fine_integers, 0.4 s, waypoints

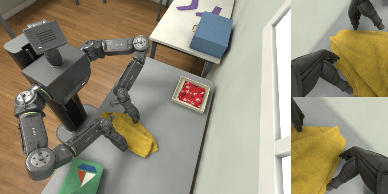R 478 -90 831, -2 0 -100, 100 2 -2, 81, tips 12 -9 104, 17 84 106, 3 88 105, -10 88 102, -23 87 86. L 443 75 831, -1 0 -100, -98 22 1, 81, tips 13 9 104, 18 -87 105, 3 -88 105, -11 -89 102, -23 -87 86. Base. Camera 669 -321 1797, -19 51 -84, 87 49 10
47780,-9014,83099,-21875,-22329,286,8060,1243,-883,10373,1738,8429,10574,327,8777,10542,-1013,8819,10183,-2335,8675,8638,44301,7463,83051,19537,-24476,-122,8060,1285,934,10363,1798,-8709,10486,305,-8818,10534,-1086,-8857,10244,-2342,-8659,8648,0,0,0

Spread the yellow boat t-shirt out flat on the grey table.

47725,-8820,81360,-21824,-22284,391,7983,1234,-890,10367,1753,8699,10461,325,8793,10546,-1004,8857,10181,-2333,8672,8681,44252,7123,81304,19585,-24525,-29,7983,1294,925,10350,1791,-8781,10531,303,-8834,10537,-1093,-8860,10239,-2350,-8667,8686,-2,9,3
